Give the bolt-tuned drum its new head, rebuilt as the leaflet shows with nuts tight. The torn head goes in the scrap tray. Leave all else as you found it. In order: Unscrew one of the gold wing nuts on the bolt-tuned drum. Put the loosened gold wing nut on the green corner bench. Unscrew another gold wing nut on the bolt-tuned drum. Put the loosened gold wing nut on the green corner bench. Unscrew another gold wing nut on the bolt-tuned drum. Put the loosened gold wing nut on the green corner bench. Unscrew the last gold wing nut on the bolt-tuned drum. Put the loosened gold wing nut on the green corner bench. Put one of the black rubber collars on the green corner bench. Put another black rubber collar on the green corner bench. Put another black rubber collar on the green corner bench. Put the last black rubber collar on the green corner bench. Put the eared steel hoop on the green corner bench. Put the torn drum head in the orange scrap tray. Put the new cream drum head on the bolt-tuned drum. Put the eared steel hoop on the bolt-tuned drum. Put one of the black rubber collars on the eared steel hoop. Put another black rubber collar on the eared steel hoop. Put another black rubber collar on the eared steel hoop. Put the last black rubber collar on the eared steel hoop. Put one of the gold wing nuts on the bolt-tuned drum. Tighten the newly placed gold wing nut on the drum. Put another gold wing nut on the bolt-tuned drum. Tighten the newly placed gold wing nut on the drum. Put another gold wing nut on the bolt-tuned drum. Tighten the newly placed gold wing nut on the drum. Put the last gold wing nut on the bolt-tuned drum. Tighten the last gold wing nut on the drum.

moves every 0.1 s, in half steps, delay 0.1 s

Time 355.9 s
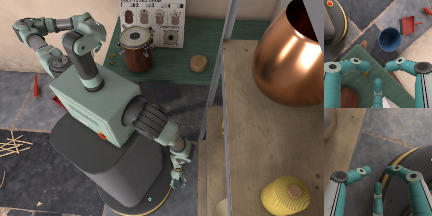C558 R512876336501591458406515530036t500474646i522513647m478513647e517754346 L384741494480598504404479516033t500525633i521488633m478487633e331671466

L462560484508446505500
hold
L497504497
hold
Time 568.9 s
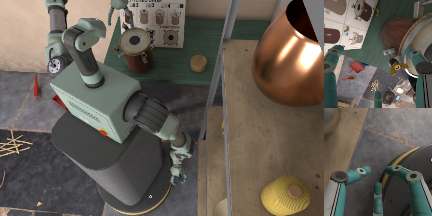C558 R512876342503591458405515527036t500474646i522513647m478513647e517754352 L437697520500600500569500427141t500572650i570459646m429459647e374633485

L487456413500554500500t500508497
L490484427498546501500t500506498
L493506445498538501500
L494514466498524501500
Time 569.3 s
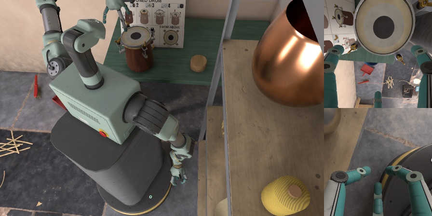C558 R512876342503591458405515527036t500474646i522513647m478513647e517754352 L435691506500600500543500410142t500581647i570459646m429459647e369630482

hold
L498500494500502500500
hold
hold
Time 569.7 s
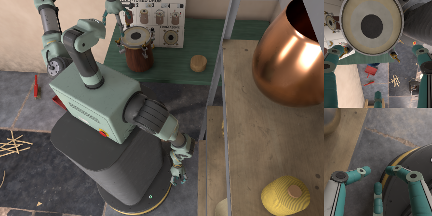C558 R512876342503591458405515527036t500474646i522513647m478513647e517754352 L435693503500600500535500406142t500582646i570459646m429459647e368631482

B502501496
B507505485
B515510469
B524515453
B531518440
